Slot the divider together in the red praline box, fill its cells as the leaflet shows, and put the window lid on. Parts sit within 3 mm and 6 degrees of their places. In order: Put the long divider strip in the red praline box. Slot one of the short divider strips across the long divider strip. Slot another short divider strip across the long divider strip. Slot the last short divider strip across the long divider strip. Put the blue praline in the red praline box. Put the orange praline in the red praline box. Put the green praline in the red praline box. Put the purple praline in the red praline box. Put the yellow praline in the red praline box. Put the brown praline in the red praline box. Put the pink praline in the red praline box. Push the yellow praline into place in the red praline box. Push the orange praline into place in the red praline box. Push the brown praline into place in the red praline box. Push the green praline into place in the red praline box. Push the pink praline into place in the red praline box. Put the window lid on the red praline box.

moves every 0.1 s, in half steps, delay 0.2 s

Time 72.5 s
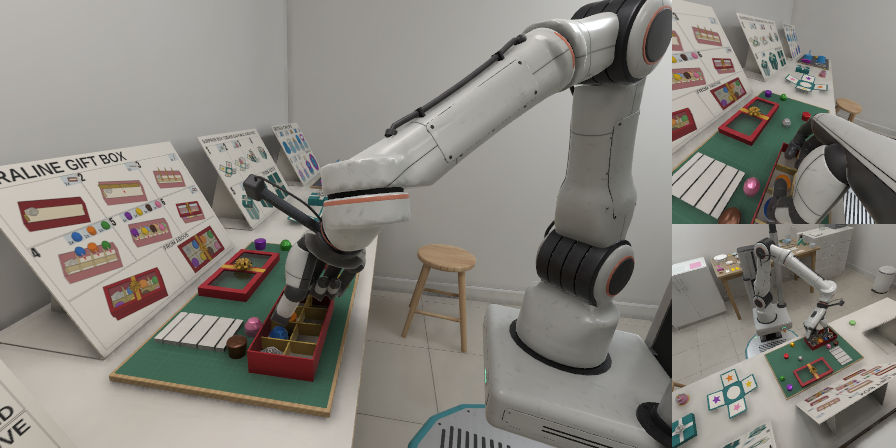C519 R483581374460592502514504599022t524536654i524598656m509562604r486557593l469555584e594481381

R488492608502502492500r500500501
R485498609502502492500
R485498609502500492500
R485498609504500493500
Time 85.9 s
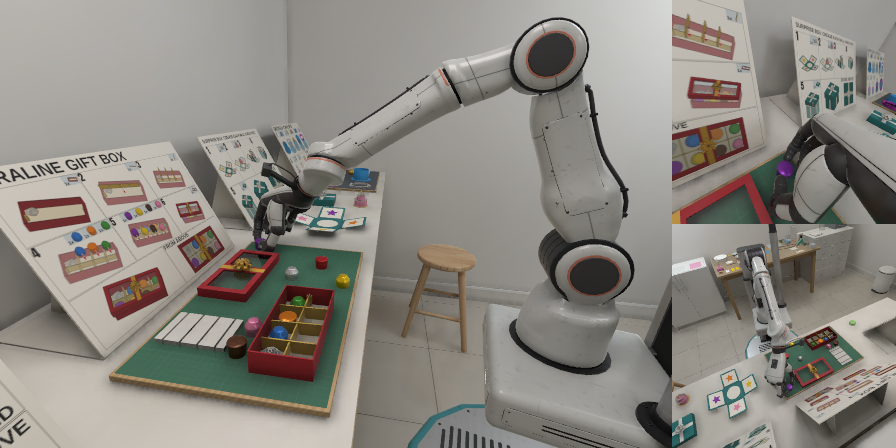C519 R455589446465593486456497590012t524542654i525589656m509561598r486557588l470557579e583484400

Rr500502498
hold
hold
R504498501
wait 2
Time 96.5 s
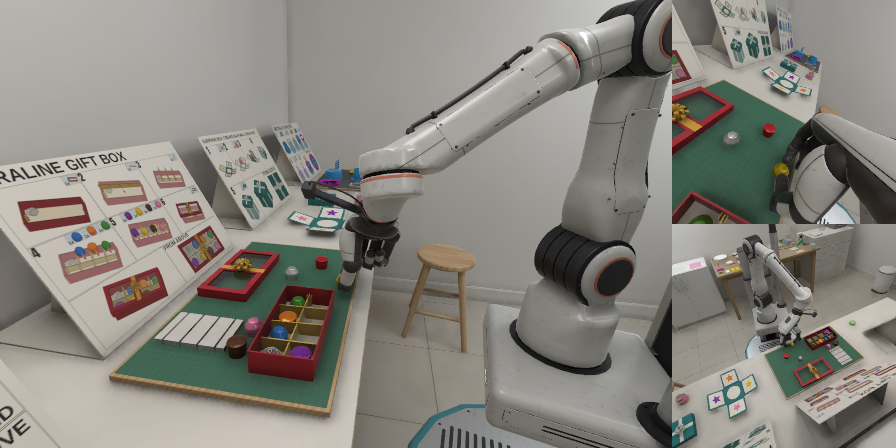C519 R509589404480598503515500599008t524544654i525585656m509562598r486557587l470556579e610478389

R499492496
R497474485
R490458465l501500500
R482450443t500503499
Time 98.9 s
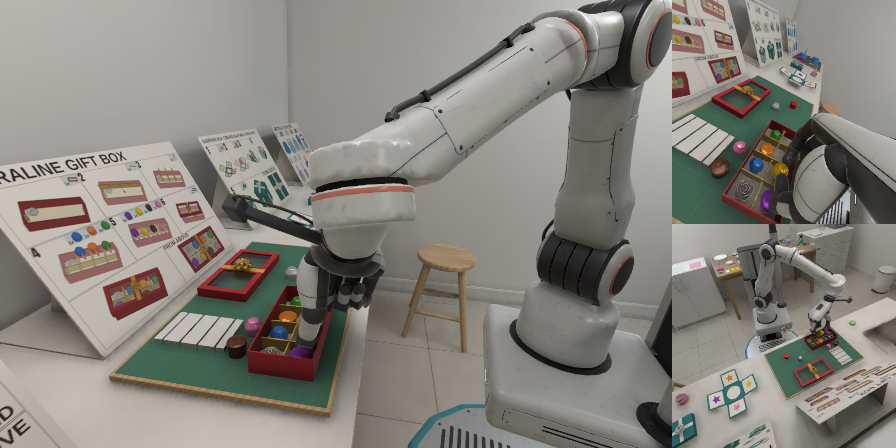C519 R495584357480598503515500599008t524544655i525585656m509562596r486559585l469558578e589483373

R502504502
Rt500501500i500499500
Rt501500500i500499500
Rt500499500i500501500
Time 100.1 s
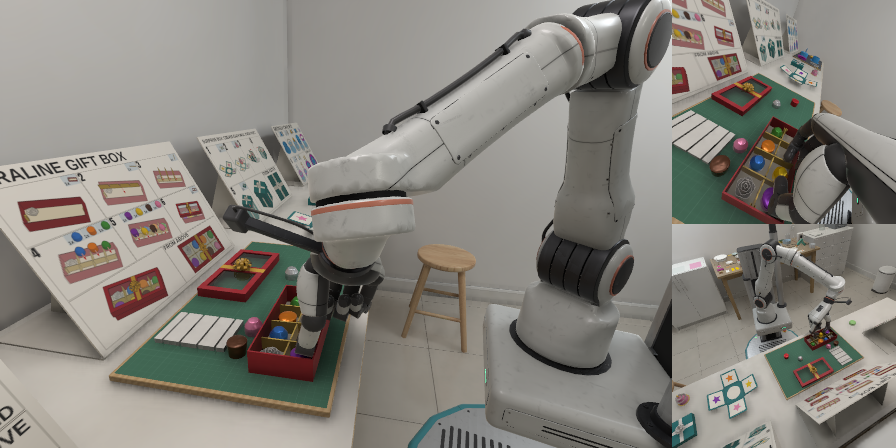C519 R495585357480598502515500599014t524541655i524592657m509561604r486557592l470555583e589484373

Rm500500501r500500501
Rr500500501
R496492501500498500500t499495500i499505500
R488480499500492500500
R474476496498486498500
R456478494497478495500t500498500
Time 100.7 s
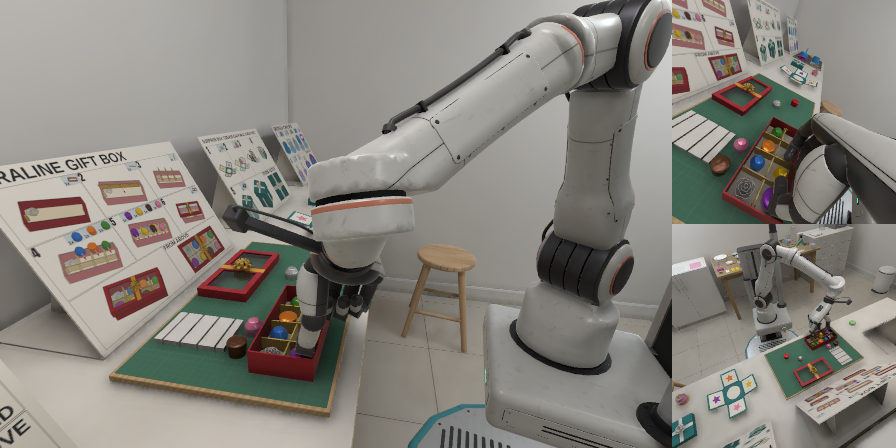C519 R494584357480598502513500599018t524539655i524595657m509562605r486557594l469555584e589483373

R442488493497472495500
R438494492499470496500
R438498492499470496500
R438498492497470497500
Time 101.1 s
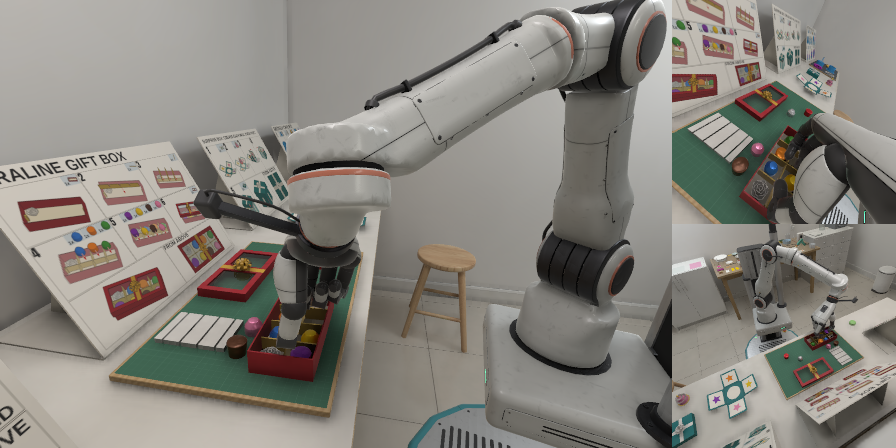C519 R484581355484599497496502600023t524536655i524597657m509562605r486557594l469555584e585485373

R448500492496476499500
R464502496498482502500
R480504498498488502500
R492500498
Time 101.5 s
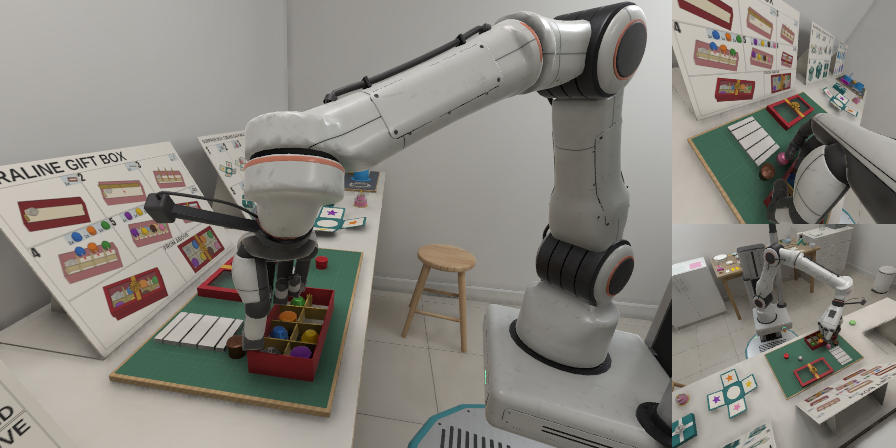C519 R471581353489599493475504597023t524536655i524597657m509562605r486557594l469555584e580487372

R500498500500500502500
hold
hold
hold
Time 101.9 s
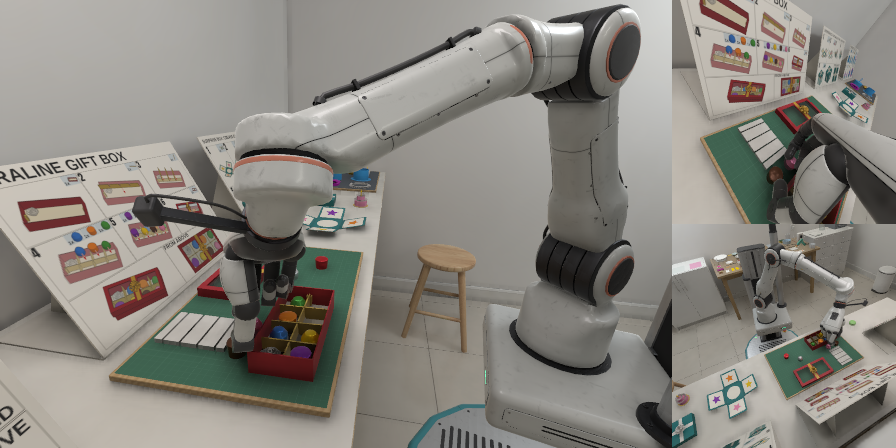C519 R470582352489599492473504596023t524536655i524597657m509562605r486557594l469555584e579487372

hold
hold
R502496500
hold
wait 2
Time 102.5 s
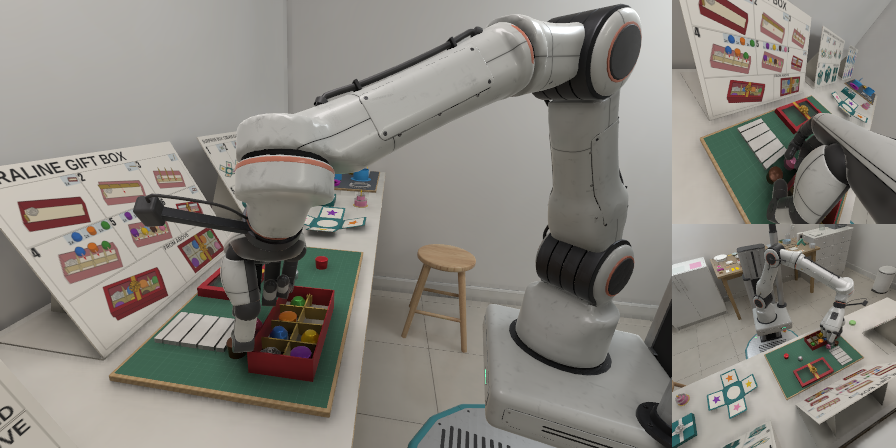C519 R470581352488599492473504596023t524536655i524597657m509562605r486557594l469555584e579487372

R502512500
R500526500
R500528498
R500520498
R500518500
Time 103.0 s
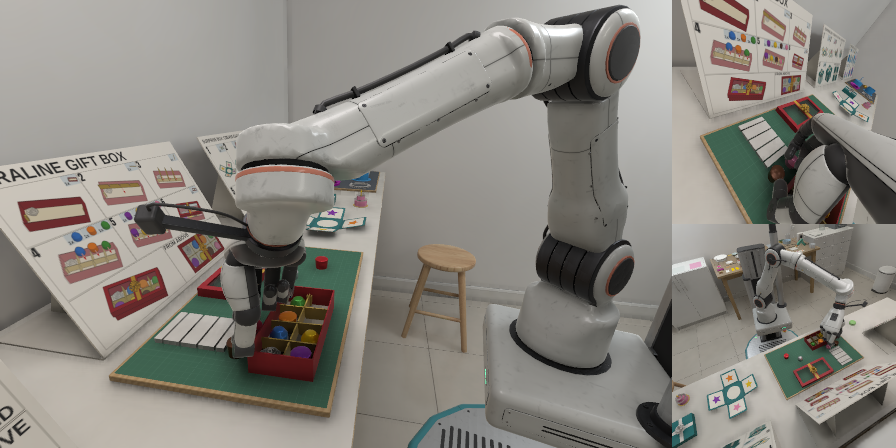C519 R470586352489599493473504596023t524536655i524597657m509562605r486557594l469555584e578488371

R500518500
R500510500500500500500
R502502500
hold
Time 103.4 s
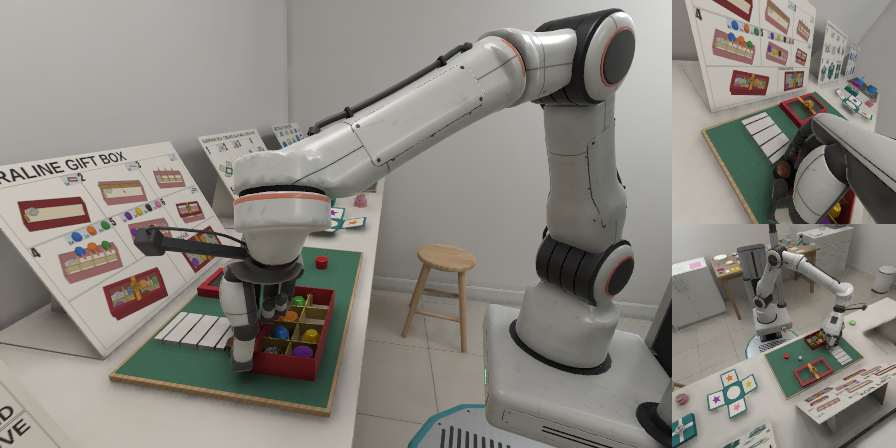C519 R469589352489599493473504596023t524536655i524597657m509562605r486557594l469555584e577489370

Rt500504500i500497500
Rt501507500i501494500
hold
Rt500503500i501494500
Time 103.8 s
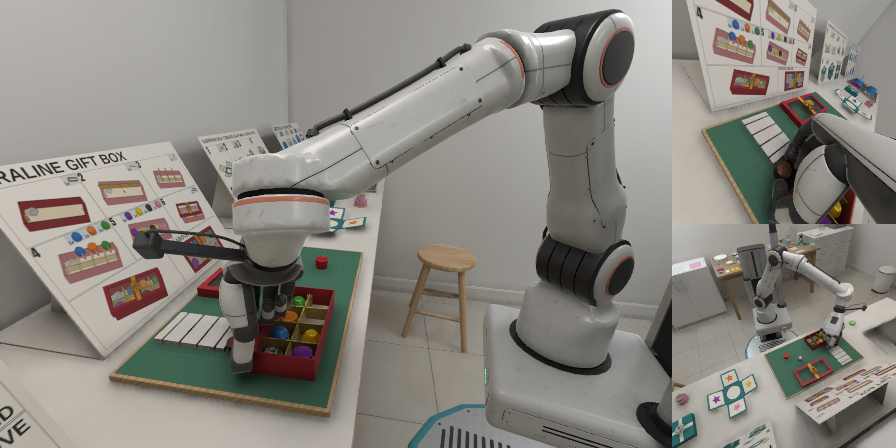C519 R469589352489599493473504596020t524538655i524595657m509562605r486557594l469555584e577489370

Ri501495500
Rt499496500i500494500
Rt500499499i500499499m500500499r500500499
Rt500501499m500500496r500500496l501501497
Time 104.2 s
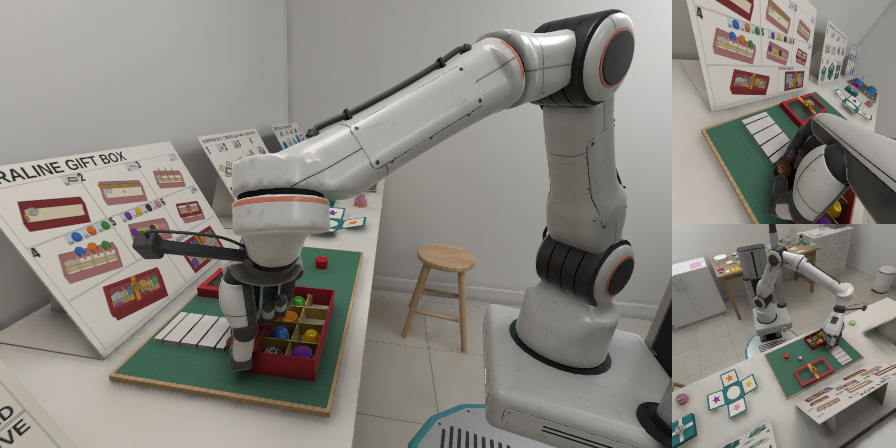C519 R469589352489599493473504596013t524541655i525589657m509562605r486557594l469555584e577489370

Rt501506499i501497499m500499495l501501496
Rm500500495r500500496
Rm500500496r500500496l501501497
Rt500502500i500497499m500501496r500501496l500501497
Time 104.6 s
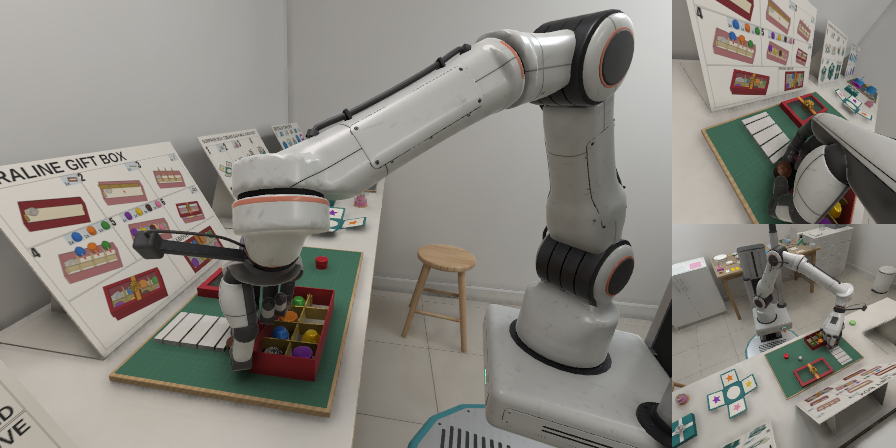C519 R469589352489599493473504596012t525541654i525588657m509561601r486557590l470556581e576489370

Rl500501497
R504498501m500501498r500501497
R505482503500502500500
R509462506500506500500t500502499
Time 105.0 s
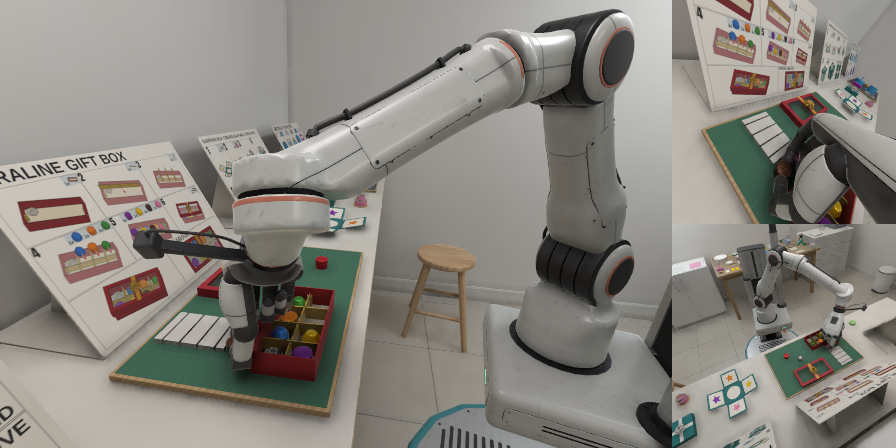C519 R469589352489599493473504596012t525542655i525587657m509562596r486558586l469557577e577489370

R516436510500510500500t500503499r500501500
R524420514500516500500m500500501l501500501
R529412517500518500500
R534414520500520500500
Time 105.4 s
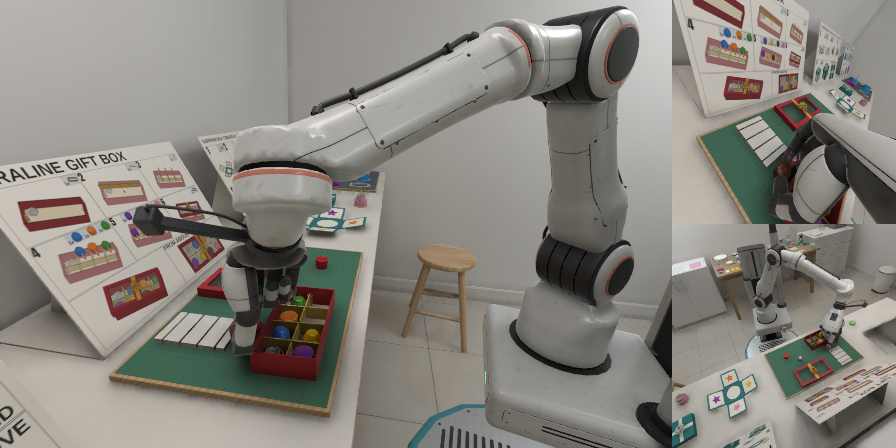C519 R472577354488599493480504598012t524541655i525587657m509563596r486559585l469557577e581487372

R549434528500522498500
R565460537500522498500
R569502540502522498500
R565540537502522498500
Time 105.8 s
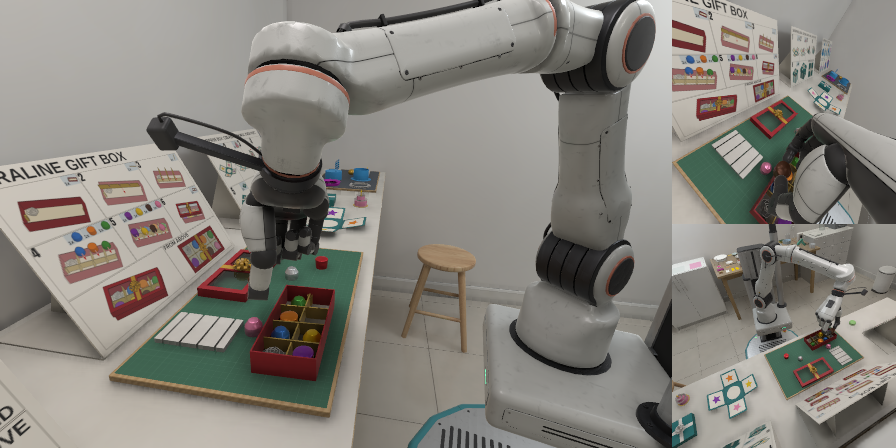C519 R481563358487599495494505600012t524541655i525587657m509563597r486559585l470558578e589483377

R553564530500520498500m500500499
R540564523500518498500l500500499
R527552516501514496500t501503499
R518534510500508498500
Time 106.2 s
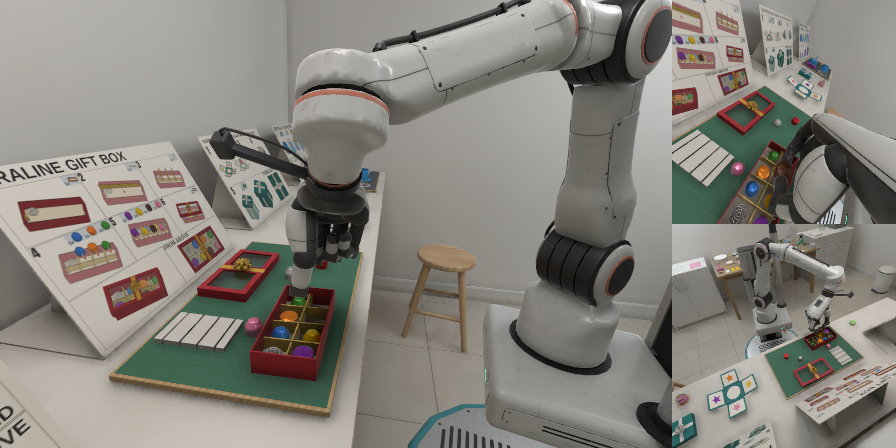C519 R494574366486599497511504599012t524541655i525587657m509563596r486559585l470558577e593481379

R511516507
hold
hold
hold
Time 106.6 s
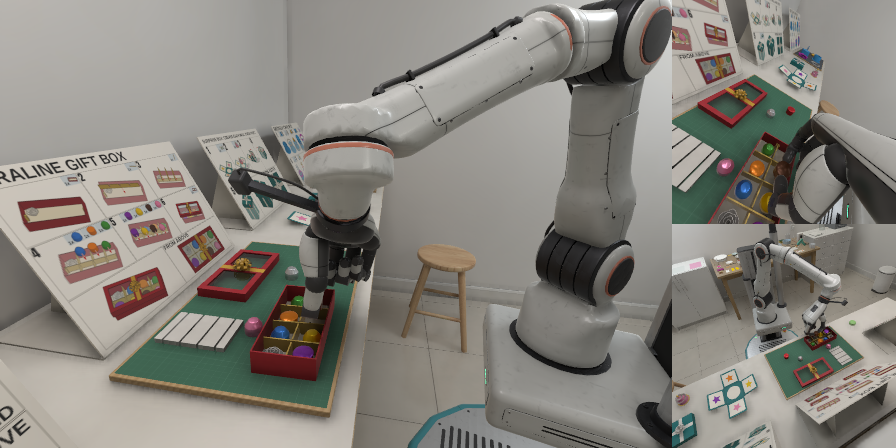C519 R496579367486599498514504599012t525541655i525587657m509563596r486559585l469558577e593481379

R502510500
R504522501500498500500
R504524501
R503518503
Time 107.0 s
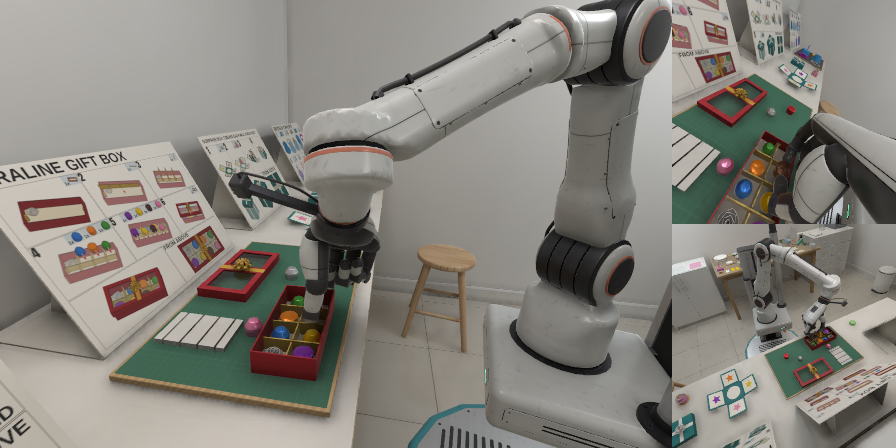C519 R497582367487599498514504599012t525541655i525587657m509563596r486559585l469557577e592482379

R503510503i500498499m500500501r499500501l501500501
Rt500502499
R500498500t500501500i500499500r501500500l500499500
Rt500499500i500501500m500500499r501500499l500500499
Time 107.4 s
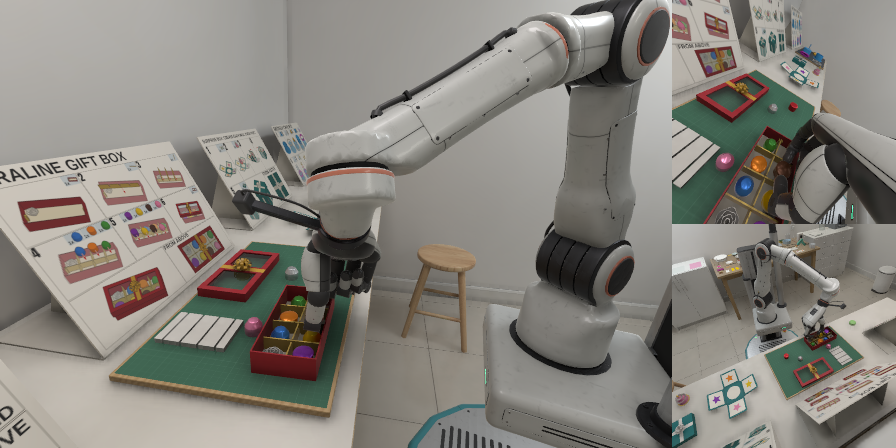C519 R497584367487599498513504599013t525541655i525587657m509562596r486559586l470557578e592482378

Rt500498500
Rt500498500i500502500
Rt500497500i500503500
Ri499506500m500500504r499499503l500500502
Rt499500499i499504499m500499507r499498504l501498505
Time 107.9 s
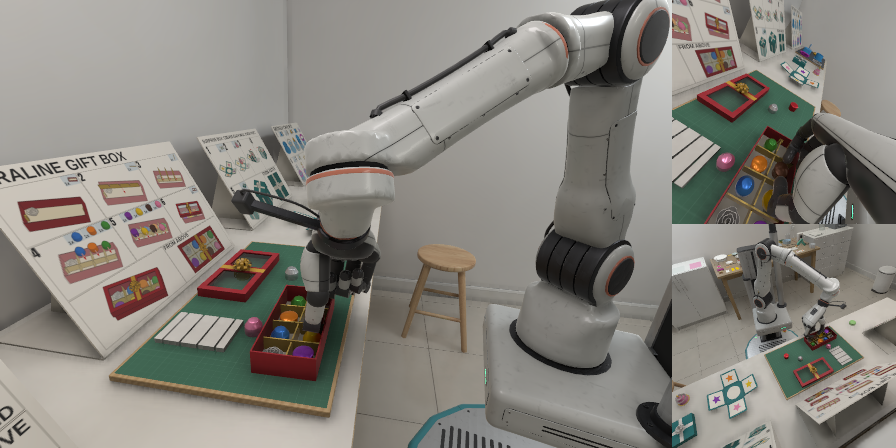C519 R497584367487599498513504599017t525538655i525591657m509562595r487559585l469557577e592482378

Rm500499508r500497505l501498506
Rt500501500r500499504
Rm499500503r500500503l500500503
Rr500501502
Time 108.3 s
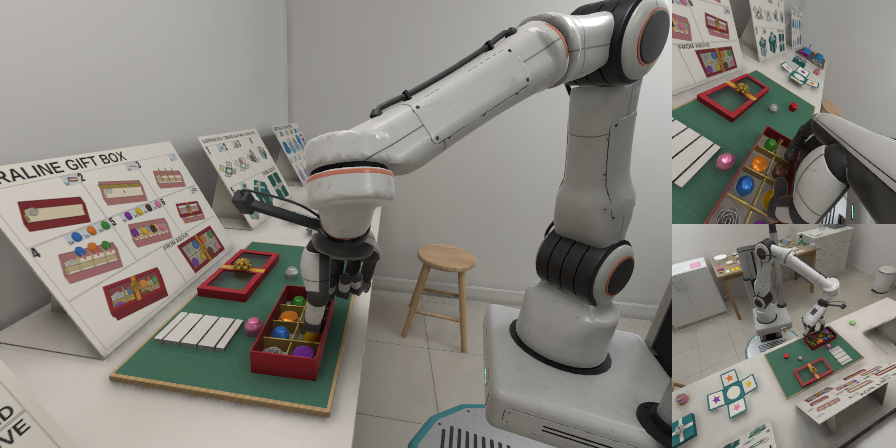C519 R497584367487599498513504599018t524539655i524594656m509561604r486556591l470555583e592482378

Rr500501502
hold
hold
R488484499500500498500t499497500i499503500
R472472498501500494500
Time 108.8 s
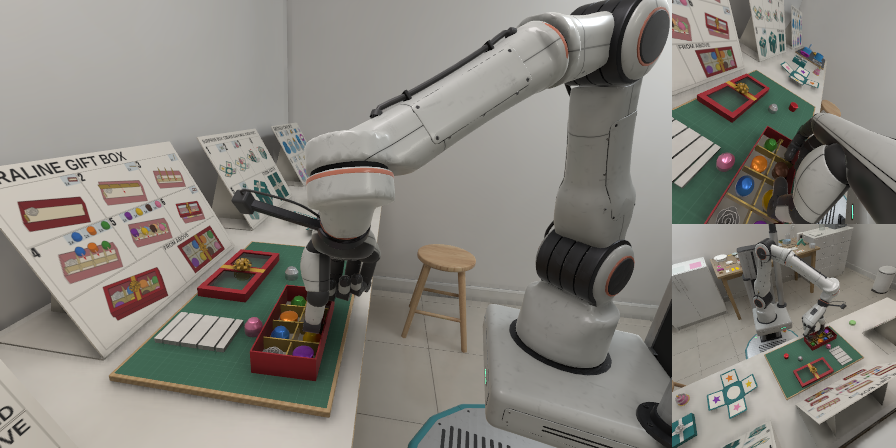C519 R497584367487599498513504599018t524539655i524594656m508561605r486557593l470556584e592482378

R444476495502500490500i500503500
R420488492503500488500t500499500i500501500
R410496490501500488500
R416500491500500490500
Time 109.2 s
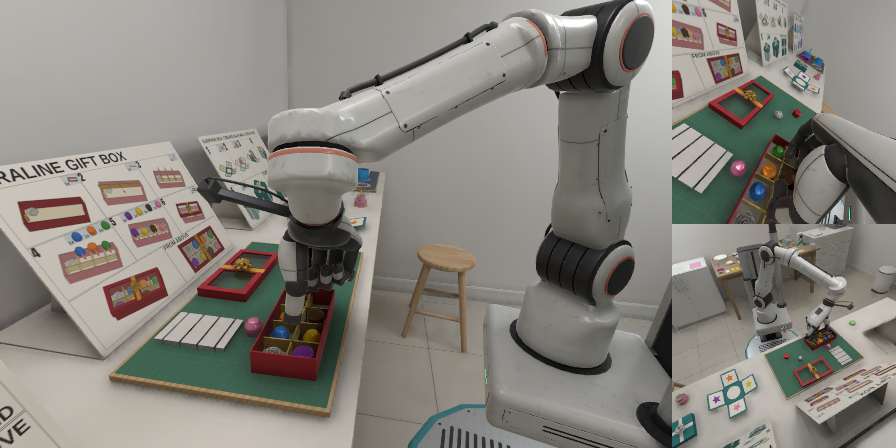C519 R485580366493600499514502599023t524536655i524597657m508561605r486557593l470556584e580486374

R435504496501498494500
R460508497501498496500
R480504499
hold
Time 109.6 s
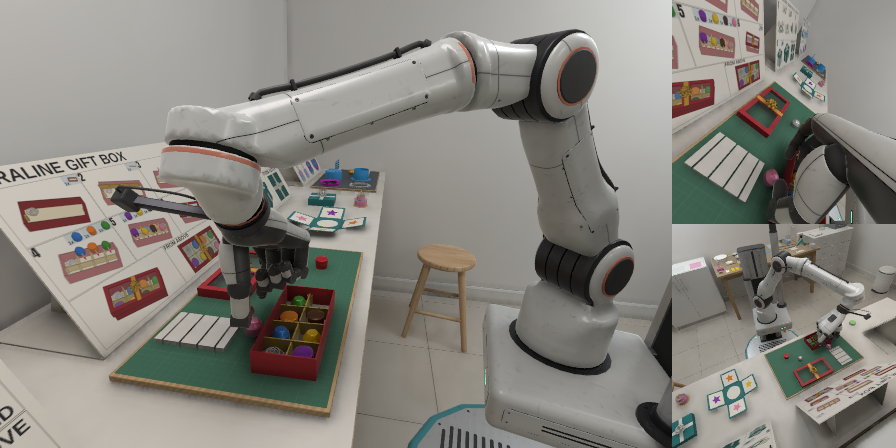C519 R471581364501600500514500599023t524536655i524597657m508561605r486557593l470556584e565496370

R502498500
hold
R502498500500498502500
R506496499500488502500
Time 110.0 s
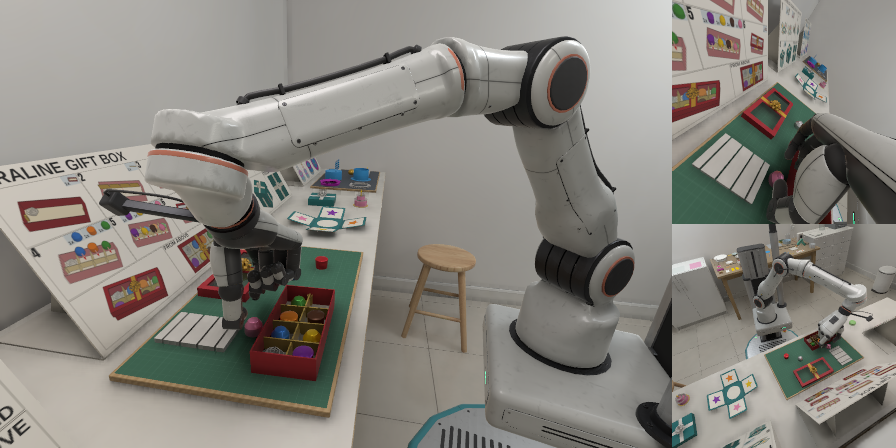C519 R470581364500600500513500599023t524536655i524597657m508561605r486557593l470556584e565496370

R511496498500478502500
R513496499500474502500
R510500500500476500500
R508500500500486500500
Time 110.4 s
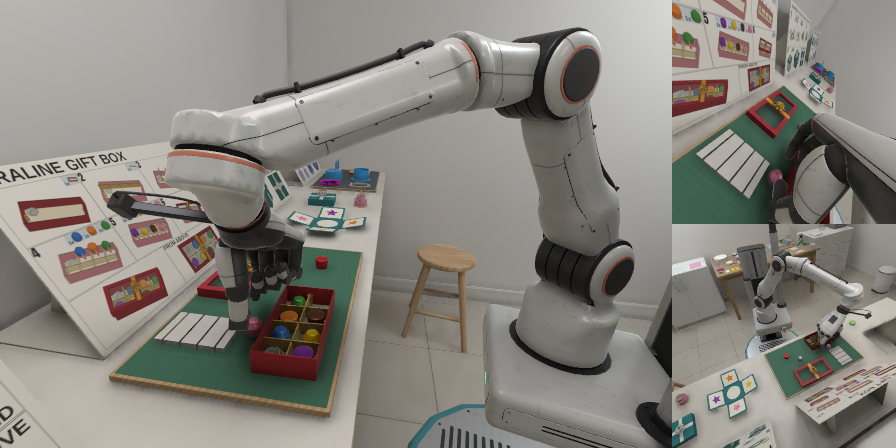C519 R472581364499600500499500600023t524536655i524597657m508561605r486557593l470556584e570492371

hold
hold
hold
R502510500
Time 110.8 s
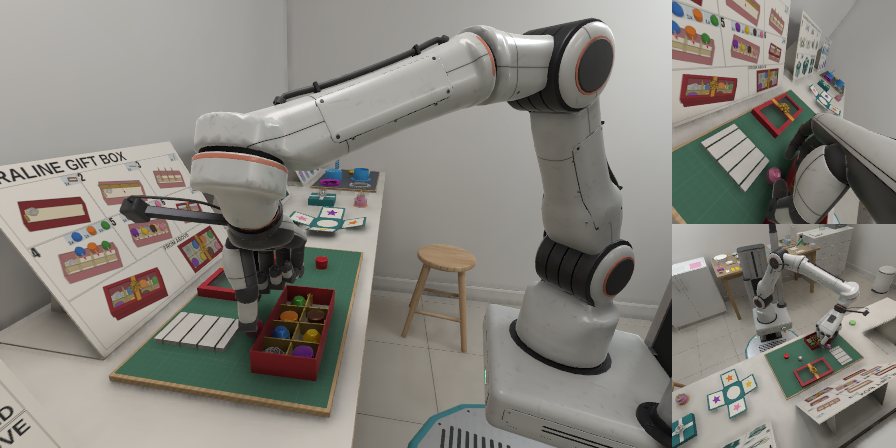C519 R473581364500600500493500600023t524536655i524597657m508561605r486557593l470556584e572491371

R502522500
R502524502
R502518502
R502518500
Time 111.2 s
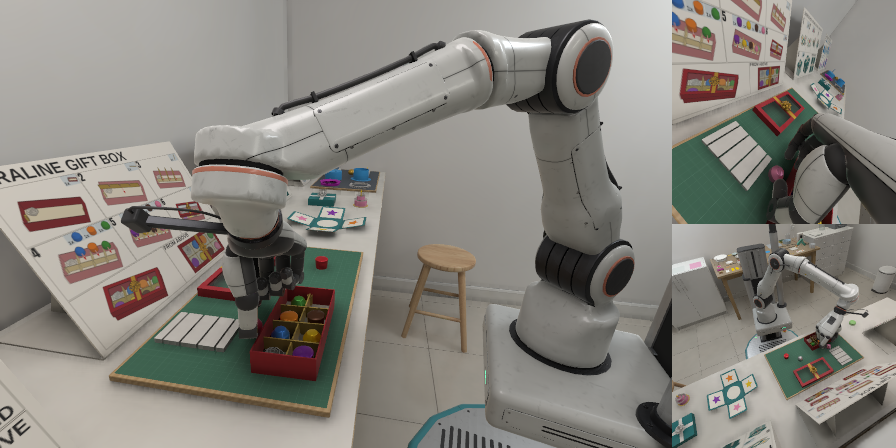C519 R473585364500600500493500600023t524536655i524597657m508561605r486557593l470556584e571492371

R504516501
R504508501
hold
hold
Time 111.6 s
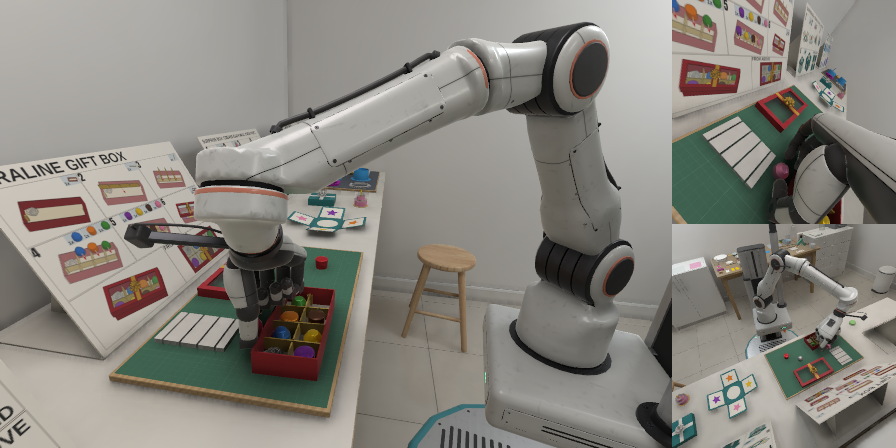C519 R473589364500600500493500600023t524536655i524597657m508561605r486557593l470556584e570492371

Rt500506500i500495500
hold
Ri501495500
Ri501495500
Ri501495500
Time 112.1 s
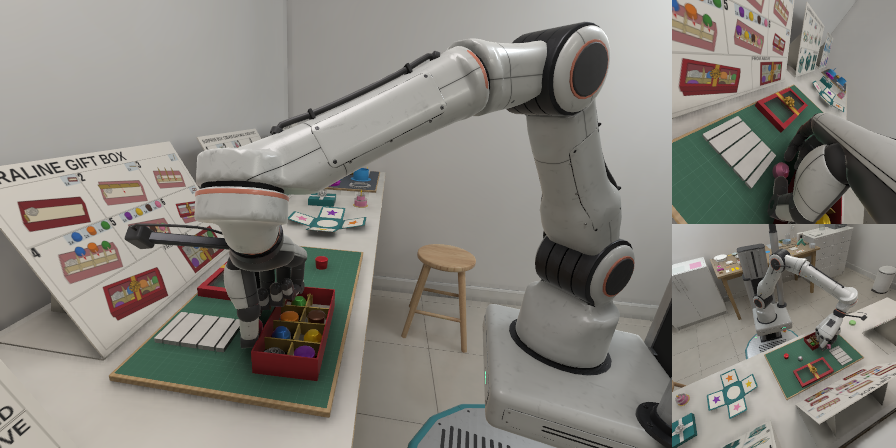C519 R473589364500600500493500600015t524541655i524593657m508561605r486557593l470556584e570492371

Rt500501500i500495500
Rt500503500i500495500
Rt500504500i500495500
Rt500504500i500494500
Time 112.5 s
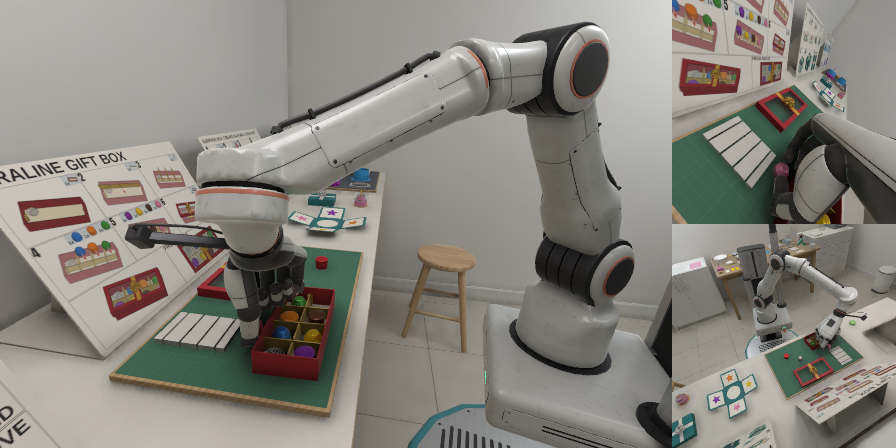C519 R473589364500600500493500600010t524543655i525587657m508561605r486557593l470556584e570492371

Rt500499499i500499499
Rt501501499i501497498m500501499r500500499l501500499
Rm500500496r500500496l501500496
Rt500503499i500497499m500500495
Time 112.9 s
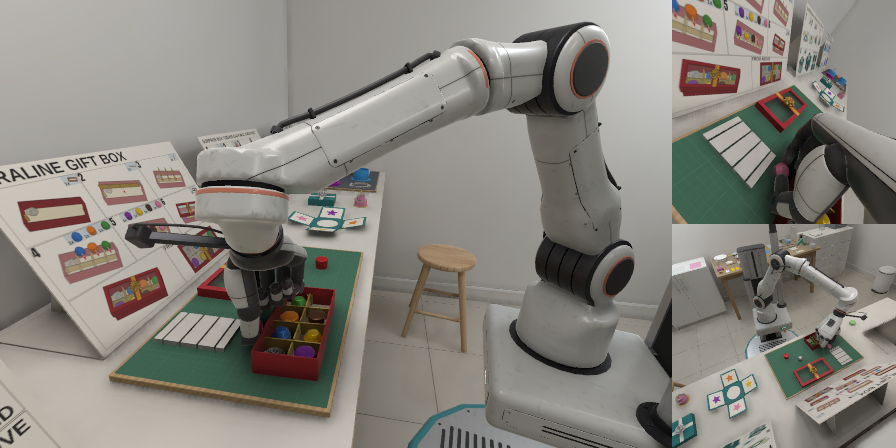C519 R473588364500600500493500600008t524544654i526585657m509562604r486557593l470556584e570492371

Rt500503499i500497499m500500495r500500496l500500496
Rm500500496r500501496l500501497
Rm500501497
Rm500501498r499501497l500501498
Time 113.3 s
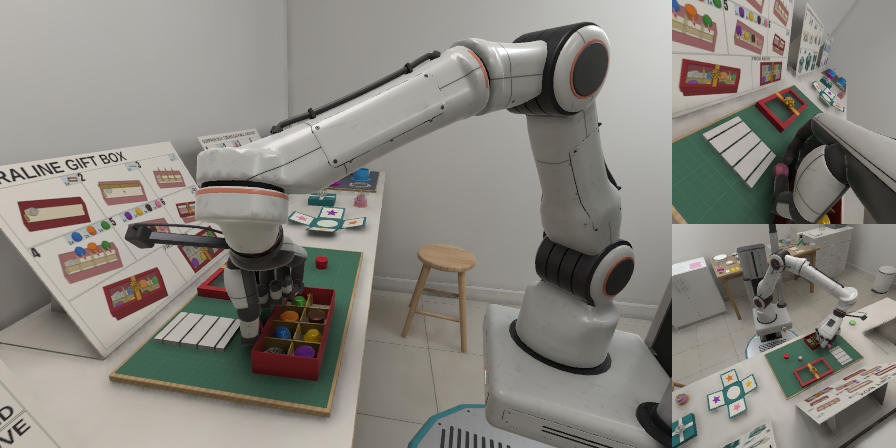C519 R473588364500600500493500600008t524544655i525585656m509562598r486557588l470556579e570492371

R503488503
R507470506500502500500
R514446509500506500500
R526428514500508500500
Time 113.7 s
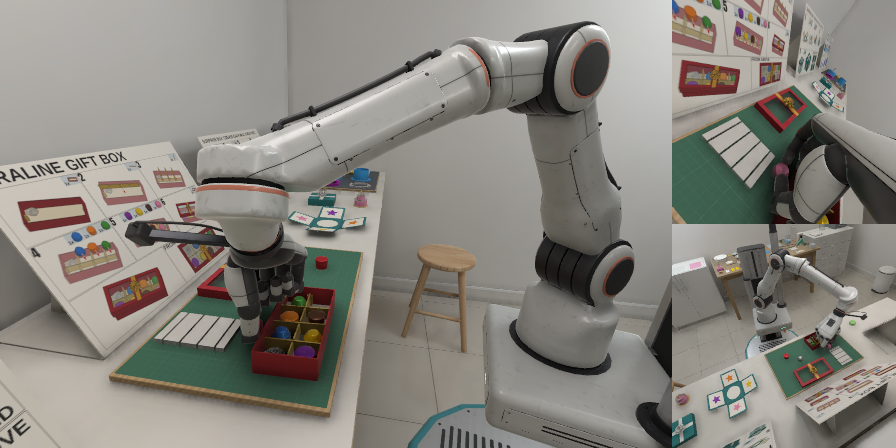C519 R473586364500600500494500600008t524544655i525585657m509562596r486558585l469557577e571491371

R538420521502510500500
R547422527502512500500
R558446534500514498500
R573480539500514498500
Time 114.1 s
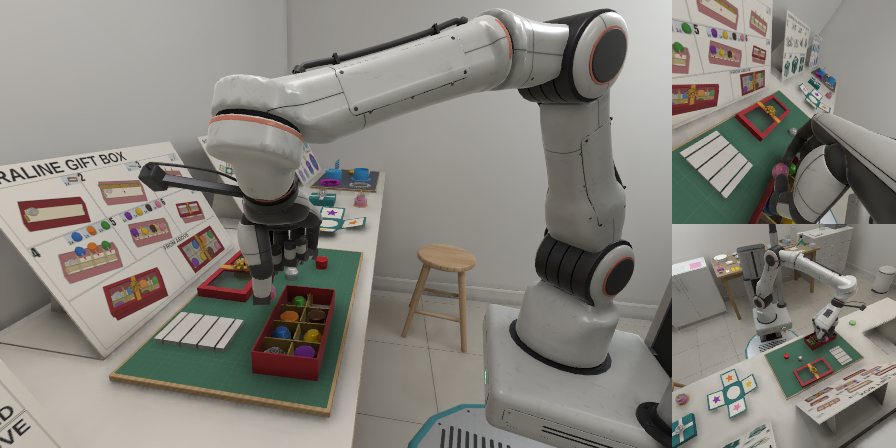C519 R480570368498600500501500600008t524544655i525585657m509562596r486558585l469557577e579487375

R575518540500512498500
R564546535500512498500
R546554525500510498500
R531542517500506498500
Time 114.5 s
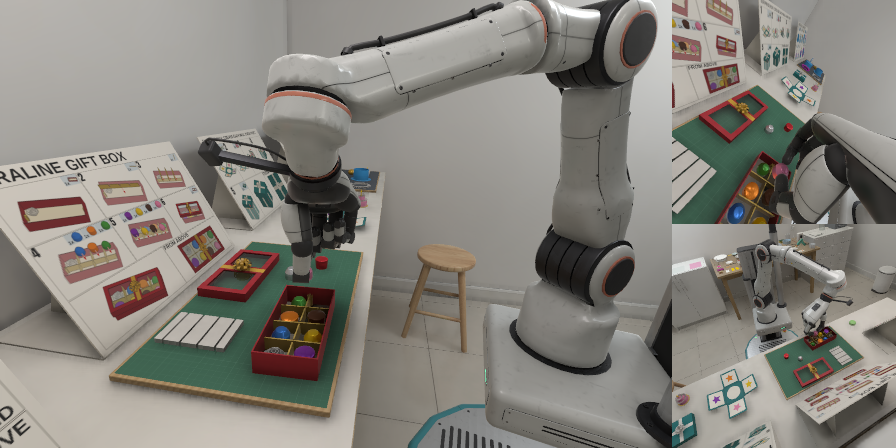C519 R495572376498600500510501599008t524544655i525585657m509562596r486558585l469557577e590482380

R518522510500504498500
R509508506
R503502503
hold
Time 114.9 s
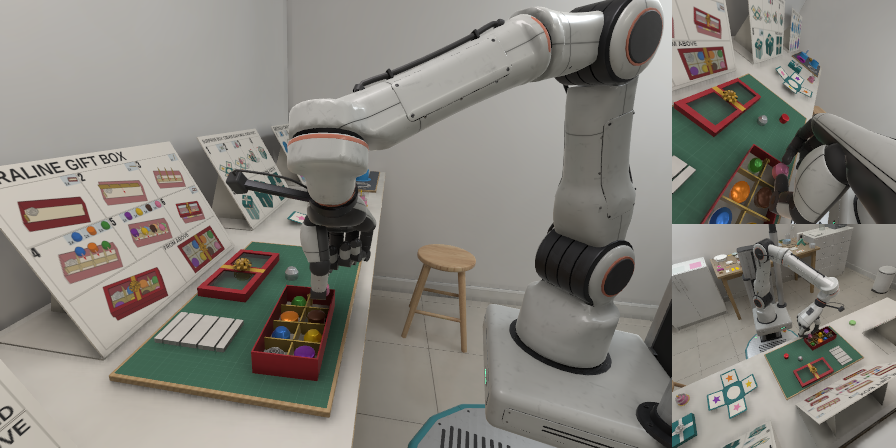C519 R499578378499600500514500599008t524544655i525585657m509562596r486558585l469557577e591482381

hold
R501506504
R503514507500498500500
R503516507
R501512504
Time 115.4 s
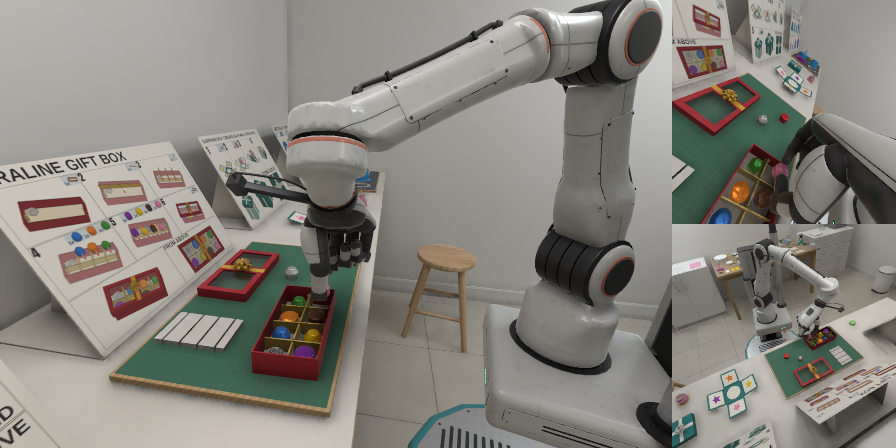C519 R499580379500600500513500599008t524544655i525585657m509562596r486558585l469557577e591482381

R502506502
Ri500498499m500500499
Rt500501500i500499500m500500499
Rt500499500i500501500m500500501
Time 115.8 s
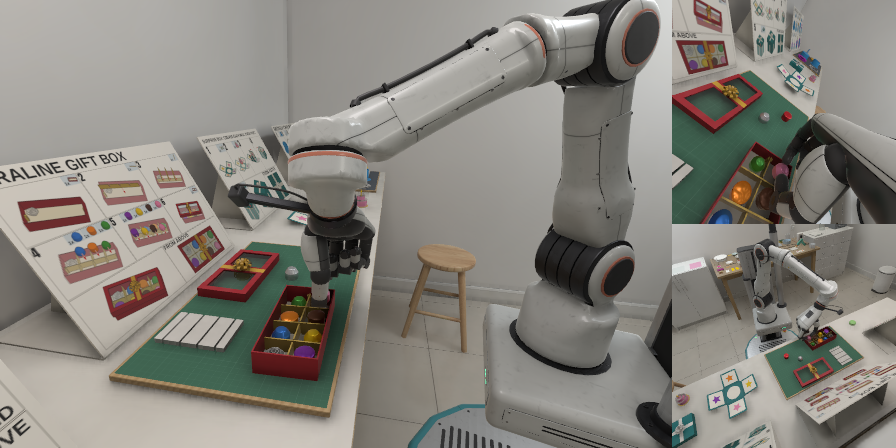C519 R499582379500600500513500599008t524544655i525585657m509562596r486558585l469557577e590482380

Rt500498500i500502500m500500501
Rt500497500i500504500m500500502r500500501l500500501
Rt500497500i499506500m500500503r500500503l500500502
Rt500499500m500498505
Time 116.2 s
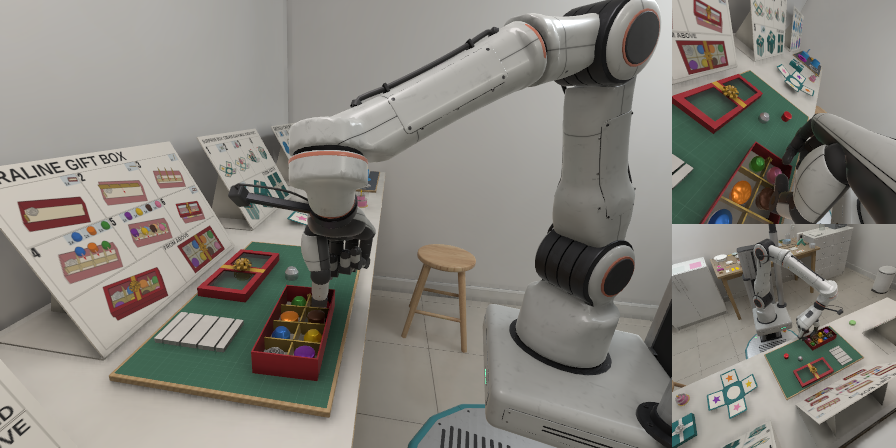C519 R499582379500600500513500599010t524543655i525586657m509562596r486558585l469557577e591482380

Rm500498505r500500503l500500502
Rm500499504r500500503l500500502
Rm500501503r500500503l501500502
Rr500500503l501500502
